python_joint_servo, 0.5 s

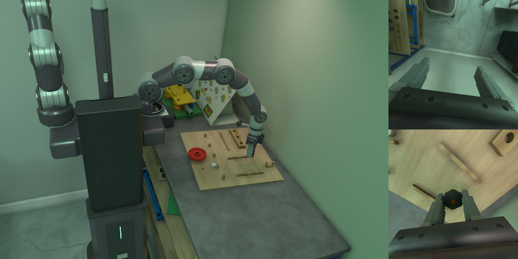R joints 106 58 19 67 0 36 29, -75 -659 89, 0 0 -100, 71 -71 0, 36. L joints 4 6 8 113 0 53 -4, 386 207 367, 0 0 -100, 0 100 0, 94. Torso joints 900. Base. Camera -1131 79 1082, 76 -31 -58, -32 -94 8
right.servo_j([1.850, 1.010, 0.329, 1.165, -0.006, 0.631, 0.512])
right.gripper.move(0.036)
left.servo_j([0.063, 0.112, 0.134, 1.974, 0.000, 0.922, -0.062])
left.gripper.move(0.094)
torso.move(0.900)
base.move(0.000, 0.000, 0.000)

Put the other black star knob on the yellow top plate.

right.servo_j([1.606, 0.830, 0.422, 1.366, 0.001, 0.530, 0.361])
right.gripper.move(0.000)
left.servo_j([0.063, 0.113, 0.133, 1.973, 0.001, 0.923, -0.064])
